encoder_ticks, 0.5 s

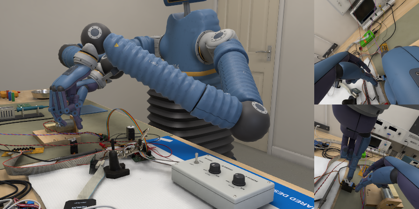R joints 95 1 -92 93 30 -86 121, 747 323 74, 33 35 -88, 92 -31 22, 19, tips 16 16 144, 15 65 142, 6 35 80, -9 31 71. L joints 60 49 -34 109 46 -98 45, 761 372 96, -8 -2 -100, -98 -20 8, 17, tips 16 -18 145, 15 -64 142, 6 -36 76, -9 -31 70. Torso joints 227. Camera 995 1145 292, -55 -81 -19, -83 56 1
3127,2056,999,3106,2390,1075,3420,19,16,16,144,15,65,142,6,35,80,-9,31,71,2729,2607,1663,3290,2569,932,2564,17,16,-18,145,15,-64,142,6,-36,76,-9,-31,70,227

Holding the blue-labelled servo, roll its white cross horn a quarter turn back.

3121,2051,997,3098,2384,1078,3421,17,15,18,144,15,65,142,6,34,81,-9,32,70,2727,2608,1663,3289,2569,933,2564,16,15,-19,145,15,-64,143,6,-36,78,-9,-32,71,228
